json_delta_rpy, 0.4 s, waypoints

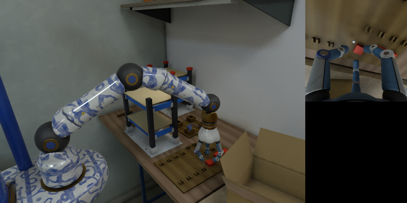R 610 -194 47, 0 0 -100, 98 -20 0, 43, tips 0 -29 146, 25 15 146, -26 15 147. Base. Camera 36 -731 649, 47 79 -40, 84 -53 -7

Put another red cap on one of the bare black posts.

{"arm": {"position": {"x": -3.4, "y": -1.7, "z": -31.0}, "rotation": {"roll": 0.0, "pitch": 0.0, "yaw": 1.0}, "index": {"index_x": 0.1, "index_y": 0.0, "index_z": 0.0}, "middle": {"middle_x": -0.1, "middle_y": 0.0, "middle_z": 0.0}}}
